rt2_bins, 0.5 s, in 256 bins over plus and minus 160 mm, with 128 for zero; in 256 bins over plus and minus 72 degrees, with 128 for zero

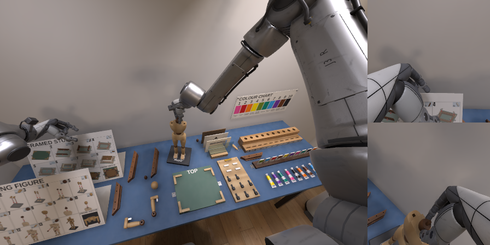R 668 -111 339, 0 0 -100, 98 19 0, 11, tips 15 31 134, 16 68 135, 7 48 68, -11 47 60. L 671 377 341, 15 -56 -81, -96 -28 2, 34, tips 13 -16 134, 17 -86 136, 7 -47 80, -11 -43 71. Base. Head -13 42. Camera 138 -17 804, 72 -17 -67, -23 -97 0

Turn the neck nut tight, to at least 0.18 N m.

0 128 128 129 128 128 139 224 127 116 131 127 139 131 128 128 128 128 128 128 128 128 128 128 128 128 170 128 128 128 128 128 128 128 128 128 128 128 128 128 128 128 128 128
